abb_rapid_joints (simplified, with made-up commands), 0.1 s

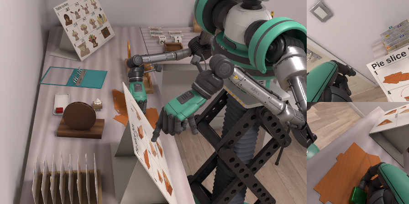R joints -14 33 3 110 67 -81 -75, 315 -243 -3, 2 -1 -100, 15 99 0, 14, tips 15 26 106, 18 65 107, 6 45 64, -10 42 57, -21 41 53. L joints 21 65 7 116 63 -89 21, 458 381 323, 0 0 -100, -100 0 0, 72, tips 15 12 123, 16 -105 124, 6 -43 75, -10 -40 66, -21 -39 60. Torso joints 327. Base. Camera 902 1258 978, -34 -80 -50, -93 36 5
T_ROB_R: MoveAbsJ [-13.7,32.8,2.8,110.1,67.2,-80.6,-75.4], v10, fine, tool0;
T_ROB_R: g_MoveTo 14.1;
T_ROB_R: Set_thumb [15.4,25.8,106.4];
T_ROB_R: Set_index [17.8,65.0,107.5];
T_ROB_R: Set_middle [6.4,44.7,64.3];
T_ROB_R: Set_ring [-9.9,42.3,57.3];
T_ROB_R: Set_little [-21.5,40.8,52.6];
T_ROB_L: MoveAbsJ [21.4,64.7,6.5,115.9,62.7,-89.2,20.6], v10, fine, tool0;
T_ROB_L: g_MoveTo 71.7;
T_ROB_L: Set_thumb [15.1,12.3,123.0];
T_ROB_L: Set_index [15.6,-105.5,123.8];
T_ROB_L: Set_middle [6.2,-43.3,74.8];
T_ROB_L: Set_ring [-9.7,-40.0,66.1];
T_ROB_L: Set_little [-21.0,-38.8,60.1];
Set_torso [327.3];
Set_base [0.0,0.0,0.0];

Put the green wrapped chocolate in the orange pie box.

T_ROB_R: MoveAbsJ [-13.5,32.8,2.7,109.8,67.2,-80.5,-75.5], v20, fine, tool0;
T_ROB_R: g_MoveTo 10.8;
T_ROB_R: Set_thumb [15.2,27.5,105.5];
T_ROB_R: Set_index [17.8,62.0,106.4];
T_ROB_R: Set_middle [6.4,44.7,65.0];
T_ROB_R: Set_ring [-10.0,42.6,57.1];
T_ROB_R: Set_little [-21.0,40.8,52.6];
T_ROB_L: MoveAbsJ [21.7,64.7,6.3,115.8,62.7,-89.3,20.6], v20, fine, tool0;
T_ROB_L: g_MoveTo 71.5;
T_ROB_L: Set_thumb [15.0,12.0,123.1];
T_ROB_L: Set_index [15.8,-105.7,124.2];
T_ROB_L: Set_middle [6.2,-43.3,74.6];
T_ROB_L: Set_ring [-9.9,-40.0,66.5];
T_ROB_L: Set_little [-20.8,-38.8,60.0];
